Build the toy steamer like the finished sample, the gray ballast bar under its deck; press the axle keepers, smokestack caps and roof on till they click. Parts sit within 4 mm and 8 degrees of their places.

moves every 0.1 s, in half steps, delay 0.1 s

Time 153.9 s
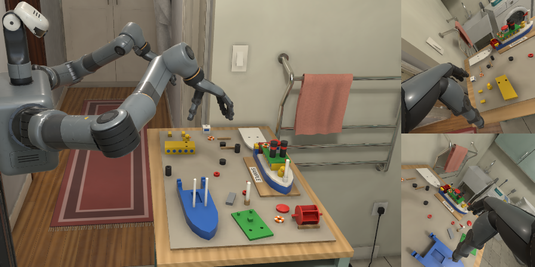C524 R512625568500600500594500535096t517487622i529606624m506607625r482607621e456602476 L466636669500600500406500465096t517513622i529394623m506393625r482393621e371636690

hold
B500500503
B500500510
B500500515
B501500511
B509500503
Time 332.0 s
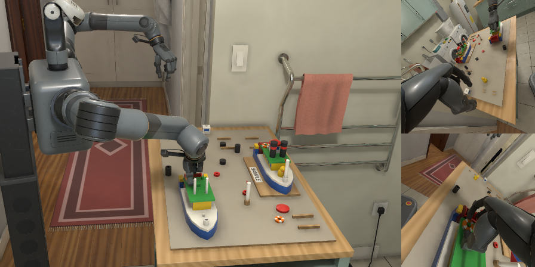C524 R500683563504600500503500600014t517525608i526566609m506545566r487542558e446596481 L469639703499600499422500562020t516478624i526429625m506456575r487460566e364590713

hold
hold
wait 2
Rt501502499i500496499
Rt500501500i500499500
Rt500499500i500501500
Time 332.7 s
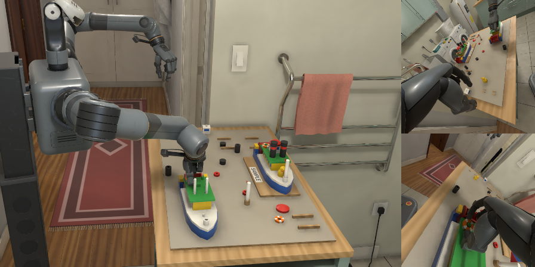C524 R500683563504600500503500600014t517525608i526566609m506545566r487542558e446596481 L469639703499600499422500562020t516478624i526429625m506456575r487460566e364590713

Rt500498500i500501500
Rt500498500i500502500
Rt500497500i500502500
Rt500495501i500504500
Rt500495500
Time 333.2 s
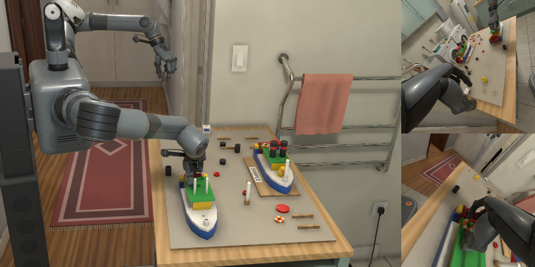C524 R500683563504600500503500600017t516523608i526568609m506545566r487542558e446596481 L469639703499600499422500562020t516478624i526429625m506456575r487460566e364590713

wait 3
Rt500501500
hold
hold
R500498500
R500486500
R500470500t500501500m500499503r500499503
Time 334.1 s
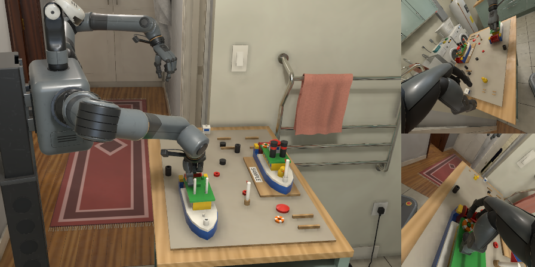C524 R500683563504600500503500600023t516519608i526571609m506545566r487542558e446596481 L469639703499600499422500562020t516478624i526429625m506456575r487460566e364590713

R502444499m500499505r500499505
R505422497t501502500m500499509r500498508
R519412493500504500500m500500506r500499505
R537416488501510502500r500499504
R560452481501518502500
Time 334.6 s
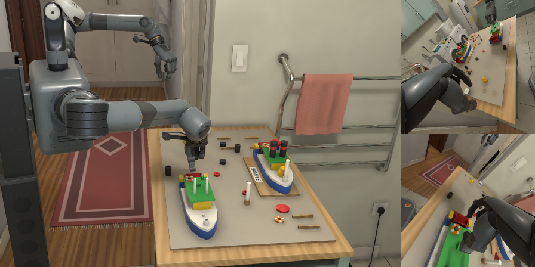C524 R502666562505600500505500600020t517521608i526571609m506543574r487540565e440594479 L469639703499600499422500562020t516478624i526429625m506456575r487460566e364590713

R579494474501526502500m500500501r500500501
R586524471499528503500
R585542469498528501500
R583550470499528498500
R580552472502528499500
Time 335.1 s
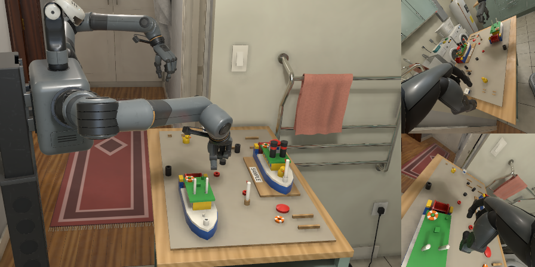C524 R522664555502600499527500596020t517522608i526572609m506544575r487540567e447595482 L469639703499600499422500562020t516478624i526429625m506456575r487460566e364590713

R580550472502530499500
R581550471499530498500
R581550471499528498500
R581552471500528500500e548516530
R583552470499528498500
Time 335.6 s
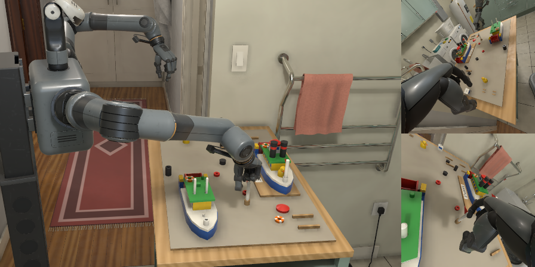C524 R545678547501600500552499585020t517522608i526572609m506544575r487540567e459599487 L469639703499600499422500562020t516478624i526429625m506456575r487460566e364590713

R584548472499528498500
R579550470499528498500
R575548472501528497500
R561544479501522497500
R544536485499516498500
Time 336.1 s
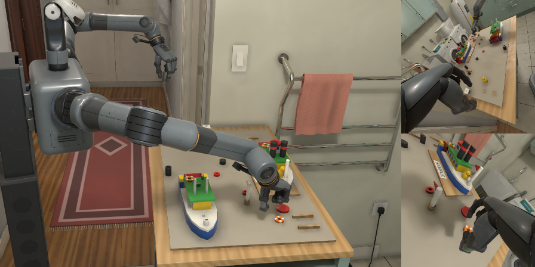C524 R567691539501600500573499569020t517522608i526572609m506544575r487540567e473606497 L469639703499600499422500562020t516478624i526429625m506456575r487460566e364590713

R522522491
hold
hold
R500500500500502500500
R500500500
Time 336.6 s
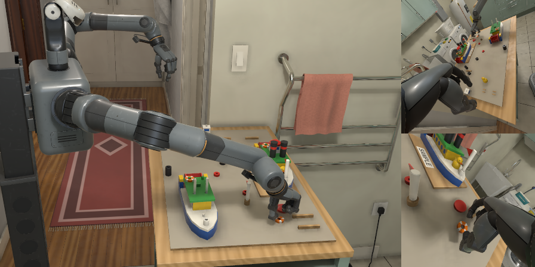C524 R573696537501600500577499563020t517522608i526572609m506544575r487540567e477610500 L469639703499600499422500562020t516478624i526429625m506456575r487460566e364590713

hold
R500502500
R501512502
R500524504502498499500
R502528504
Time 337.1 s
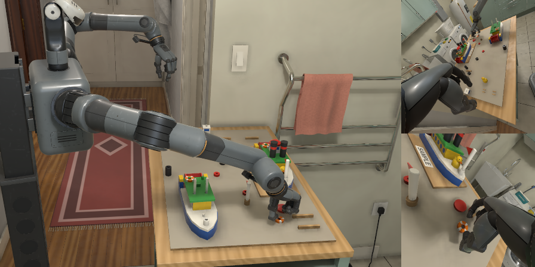C524 R573697537501600500578499563020t517522608i526572609m506544575r487540567e477611501 L469639703499600499422500562020t516478624i526429625m506456575r487460566e364590713

R503526501500500500500e508508512
R501516502
hold
R497502499
Rt500502500i500498500
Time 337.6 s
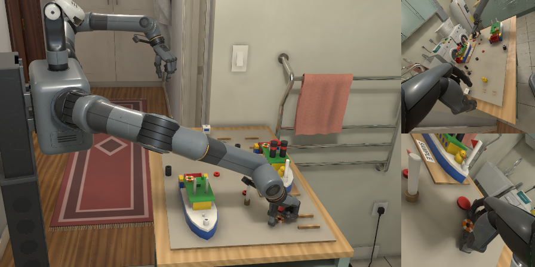C524 R573702538501600501578498563020t517521608i526571609m506544575r487540567e479613503 L469639703499600499422500562020t516478624i526429625m506456575r487460566e364590713

Rt500505500i500495500
hold
Ri500495500
Rt500498500i500499500
Rt500500499i500498499m500500498r500500498
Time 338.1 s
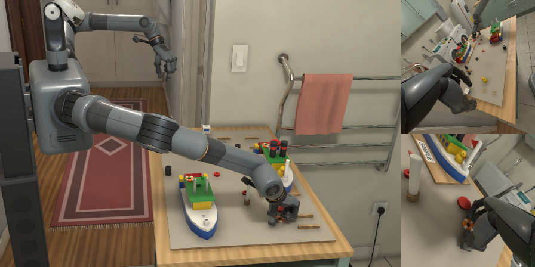C524 R573702538501600501578498563015t517524608i526567609m506544575r487540567e478613502 L469639703499600499422500562020t516478624i526429625m506456575r487460566e364590713

Rt501502499i500497498m500500497r500500497
Rt501503499i500496499m500500497r500500497
Rm500500497r500500497
Rt500503500m500500497r500500497
Ri500496499m500500497r500500497
R500500500m500500497r500500497
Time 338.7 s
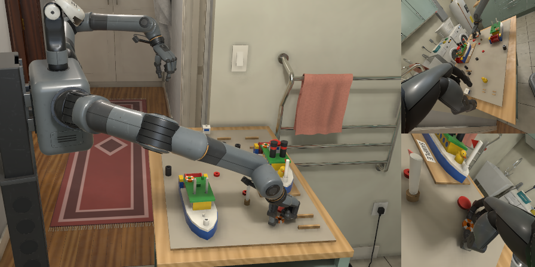C524 R573702538501600501578499563013t517525607i526566609m506544570r487540562e478613502 L469639703499600499422500562020t516478624i526429625m506456575r487460566e364590713

R502488499m500500497
R500472500
R495442503t501502499i500497499m500501498r500501499
R484418508500498500500t501501499i500498499m500501500r500502500
R469414513500486500500m500500501r500501501
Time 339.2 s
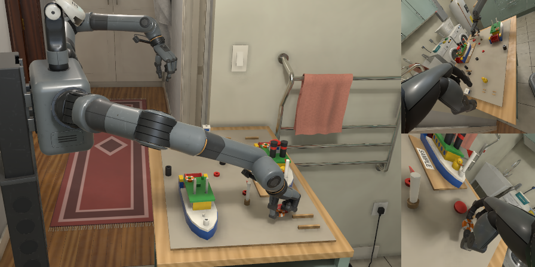C524 R572693538501600501578498563014t517525608i526566609m506544566r487541559e477609500 L469639703499600499422500562020t516478624i526429625m506456575r487460566e364591713

R454430520500470500500t500501499
R444452526501464502500m500499502
R432468529501462502500t500502499i500497499m500500501
R427480532501462502500
R423488534501460502500i500496499m500500499
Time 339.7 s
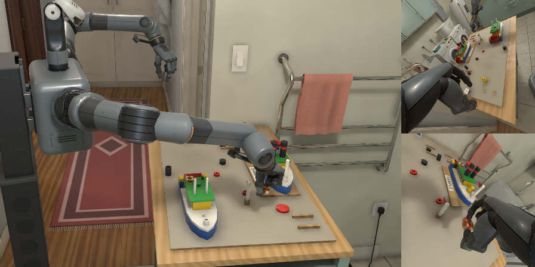C524 R557678545502600501556498583013t517525607i526566609m506544568r487541560e468602493 L469639703499600499422500562020t516478624i526429625m506456575r487460566e364590713

R422490536501460502500t501503499m500500498r500500499e478484487
R422490536501462502500
R423490534501462502500r500501498
R423492534501460502500m500501499
R424492536501460502500
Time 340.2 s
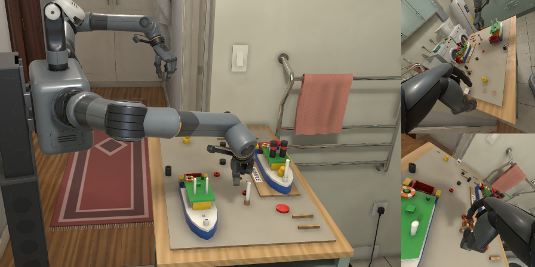C524 R536675554501600501523498597013t517526607i526566609m506544566r487542559e461599488 L469639703499600499422500562020t516478624i526429625m506456575r487460566e364590713

R423492534501462502500
R421494535501462502500
R425500533500462500500
R440516528500468500500
R456528520501474502500t500501500i500497499
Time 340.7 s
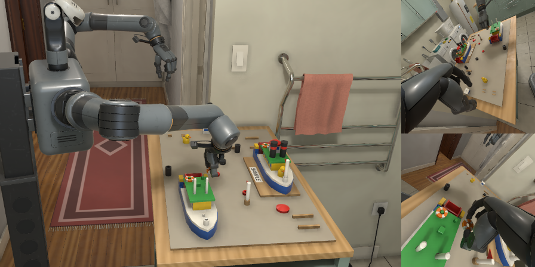C524 R515674564501600502487499599014t517526607i526566609m506545566r487542558e457597486 L469639703499600499422500562020t516478624i526429625m506456575r487460566e364590713

R477522512501484502500m500499501r500499501
Rm500499502r500499502
R500502500
Rm500500502
hold
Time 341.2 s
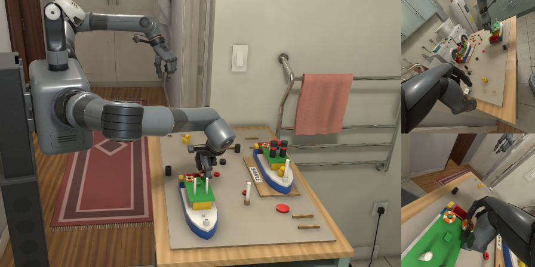C524 R511678566501600502477498597014t517525608i526566609m506544567r487541560e459598487 L469639703499600499422500562020t516478624i526429625m506456575r487460566e364590713

R499502498501500497500
R496506497502500495500
R496510497502500495500
R496510497502500495500
R497508499
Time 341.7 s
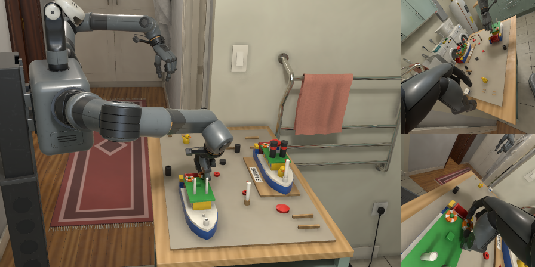C524 R511680566504600503477498597014t517525608i526566609m506544568r487541560e458598486 L469639703499600499422500562020t516478624i526429625m506456575r487460566e364590713

R499508498
R500510500
R500510500
R500510500
R500508500
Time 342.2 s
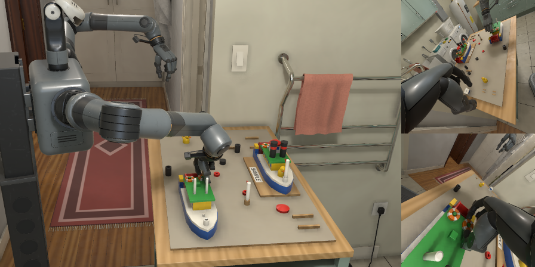C524 R511682565505600503477498597014t517525608i526566609m506544568r487541560e458599486 L469639703499600499422500562020t516478624i526429625m506456575r487460566e364590713

R500506500
hold
R500500500r500500501
hold
Rt501502499m500500499
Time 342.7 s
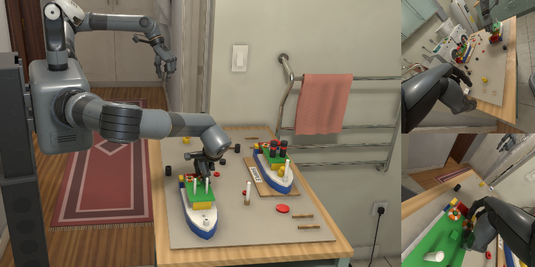C524 R511683566505600503477498597014t517525608i526566609m506544568r487541561e458599486 L469639703499600499422500562020t516478624i526429625m506456575r487460566e364590713

Rr500500499
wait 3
Rt500501500i500499500
Rt500499500i500501500
Ri500501500
Rt500498500i500502500
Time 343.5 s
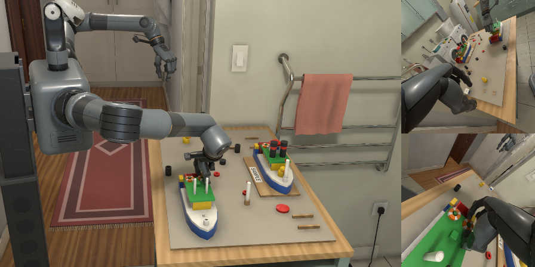C524 R511683566505600503477498597015t517525608i526567609m506544568r487541560e458599486 L469639703499600499422500562020t516478624i526429625m506456575r487460566e364590713

Rt500497500i500502500
Rt500496500i500504500
Rt500496500i500504500
hold
hold
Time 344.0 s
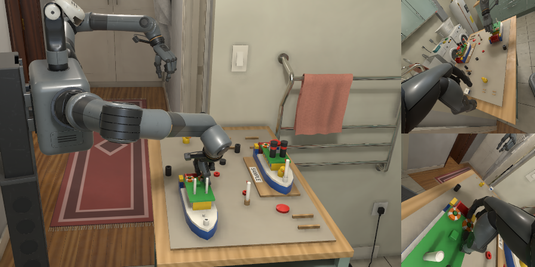C524 R511683566505600503477498597021t517520607i526572609m506544568r487541560e458599486 L469639703499600499422500562020t516478624i526429625m506456575r487460566e364590713

hold
Ri500499500
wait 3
R500488500t501500500
R501476502
R513480531500506500500t500501500i500501500m500500503r500499503
R528496569498514501500i500499500m500500507r500499507
R537504593498518501500t500501500i500498500r500499506
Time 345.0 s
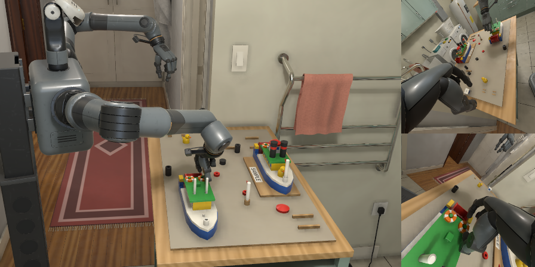C524 R512679568505600503479498598022t518520607i526571609m506544568r487541561e459599487 L469639703499600499422500562020t516478624i526429625m506456575r487460566e364590713

R541506600500518500500t500501500i500499500m500500504
R541506600500520500500t500502500i500499500
R539506601500520500500i500501500e560510566
R538504599502520499500e557508574
R541504600502520499500e548504574
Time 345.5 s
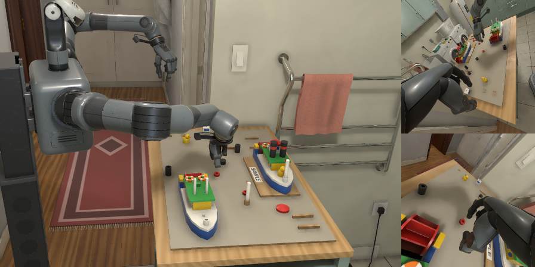C524 R522681592504600501495499600019t517521607i526570609m506544575r487540566e476603502 L469639703499600499422500562020t516478624i526429625m506456575r487460566e364590713

R541506600500520500500
R541506600500520500500
R542506598500520500500
R543504599502520499500
R541506600502520499500e521508601
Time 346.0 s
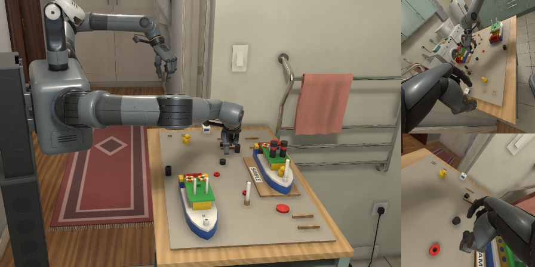C524 R534682622502600500516500599019t517522607i526571609m506544575r487540566e489606524 L469639703499600500422500562020t516478624i526429625m506456575r487460566e364591713

R541508600502520499500
R542510598499520498500
R539518592499518498500
R529528573502516499500
R520536544502512499500
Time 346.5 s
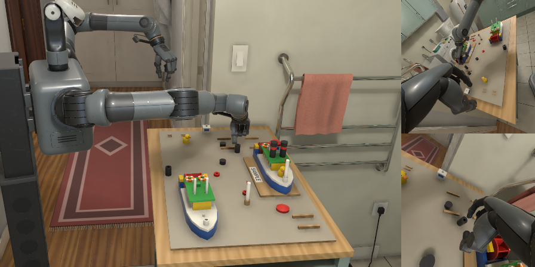C524 R546685648501600500533500594019t517522607i526571609m506544575r487540566e492612553 L469639703499600499422500562020t516478624i526429625m506456575r487460566e364591713

R512528519
R504510504501502497500
hold
R499500498
hold
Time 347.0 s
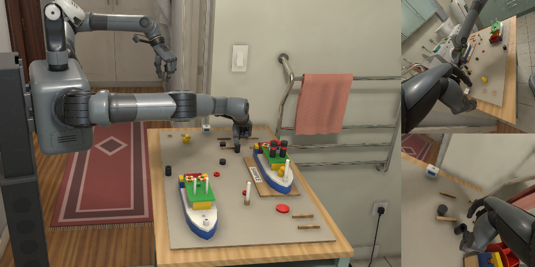C524 R548690654501600500538499592019t517522607i526571609m506544575r487540566e491617561 L469639703499600499422500562020t516478624i526429625m506456575r487460566e364591713

R499514498
R498528496503502501500
R498534496
R501530497
R500520500e497506508
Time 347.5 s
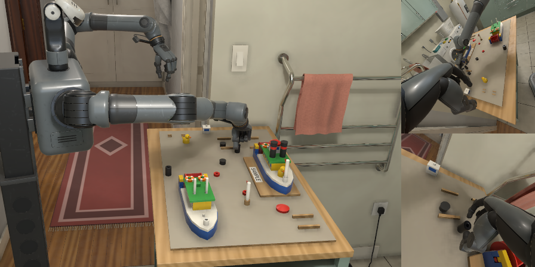C524 R548695654501600501539498592019t517522607i526571609m506544575r487540566e491620561 L469639703499600499422500562020t516478624i526429625m506456575r487460566e364591713

hold
hold
Rt500501500i500498500
Rt500504500i500495500
Rt500504500
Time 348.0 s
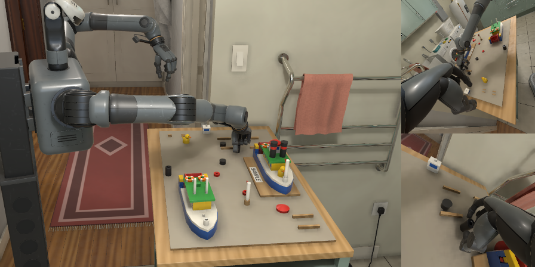C524 R548698654501600501539498592019t517522607i526571609m506544575r487540566e491621562 L469639703499600499422500562020t516478624i526429625m506456575r487460566e364590713

Rt500504500i500495500
Ri500495500
Rt500502500i500495500
Rt500502500i500495500
Rt500499499i500499499
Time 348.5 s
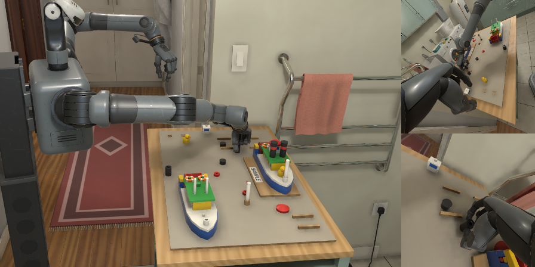C524 R548698654501600501539498592010t517527608i525563609m506544575r487540566e491620562 L469639703499600499422500562020t516478624i526429625m506456575r487460566e364590713

Rt500502499i500498498m500500498r500500498
Rt501505498i500496497m500500497r500500497
Rm500500497r500500497
Rt501506498i500494498m500500497r500500497
Rm500500497r500500497
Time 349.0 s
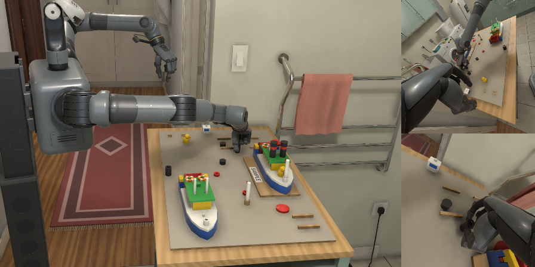C524 R548698654501600501539498592008t517528607i525562608m506544572r487540564e491620562 L469639703499600499422500562020t516478624i526429625m506456575r487460566e364590713

Rm500500497r500500497
Rm500500497r500500497
hold
R500488500m500500497r500501498
R499476498
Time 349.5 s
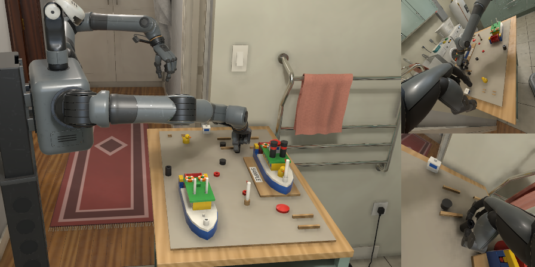C524 R548698654501600501539498592008t517529607i525562609m506544568r487540559e491620562 L469639703499600499422500562020t516478624i526429625m506456575r487460566e364590713

R491470469500494500500m500500497r500501498
R480472432500484500500
R473470410500480500500
R470472403501478502500m500501499r500502499e500472397
R470472403501478502500e494476402
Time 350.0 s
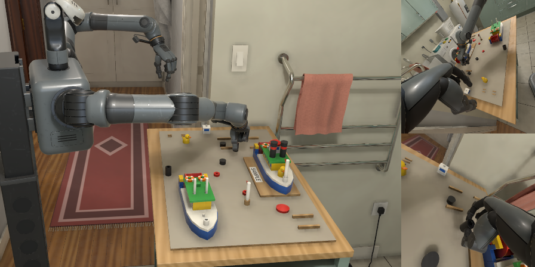C524 R544691642502600501531498595008t517529607i525562609m506544564r487541557e493614546 L469639703499600499422500562020t516478624i526429625m506456575r487460566e364590713

R471470405499478503500e488482408
R470470403499478503500e480484410
R470472403499478503500e473484413
R470472403499476503500
R470472403499476503500
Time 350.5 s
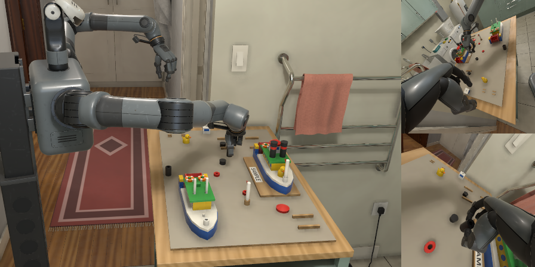C524 R536683616501600502511498599008t517529607i525562609m506545563r486543556e488608520 L469639703499600499422500562020t516478624i526429625m506456575r487460566e364591713

R470472403499478503500
R470470403498478501500
R470470403498478501500
R470470403499478503500
R470472403499478503500e455478453
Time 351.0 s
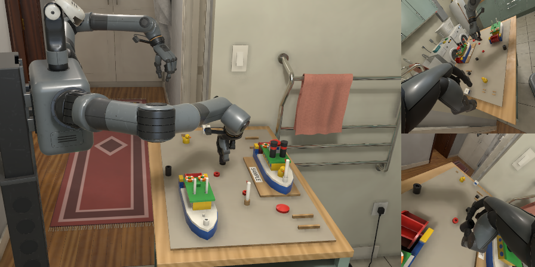C524 R528676592501600502491498600008t517529607i525562609m506545563r486543556e476605501 L469639703499600499422500562020t516478624i526429625m506456575r487460566e364591713

R470472403499476503500e452476457
R472470402501476502500e451482460
R470470403501478502500e451482464
R471472405499478503500
R472474407499478503500
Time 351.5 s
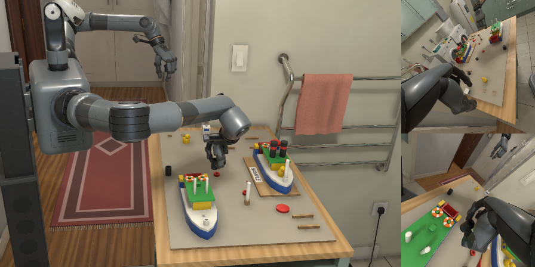C524 R519667563500600503469498595008t517529607i525562609m506545563r486543556e461599488 L469639703499600499422500562020t516478624i526429625m506456575r487460566e364590713

R477480422499482503500
R482488442499486503500
R490496467
hold
R499500498
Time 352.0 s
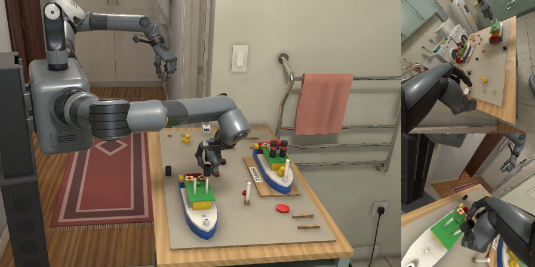C524 R513663545499600502456498590008t517529607i525562609m506545563r486543556e452596484 L469639703499600499422500562020t516478624i526429625m506456575r487460566e364590713

hold
hold
R501502502
R504508503498500501500
R504510503
R501510502
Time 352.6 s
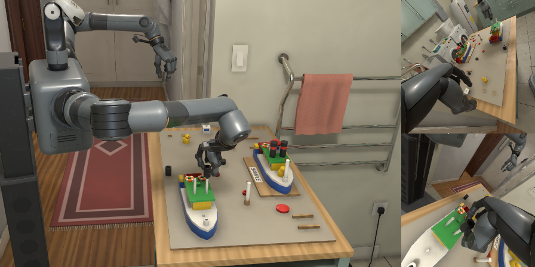C524 R513664545498600501455498589008t517529607i525562609m506545563r486543556e453596484 L469639703499600499422500562020t516478624i526429625m506456575r487460566e364590713

R500510500
R500510500
R500510500
R500510500
R500508500
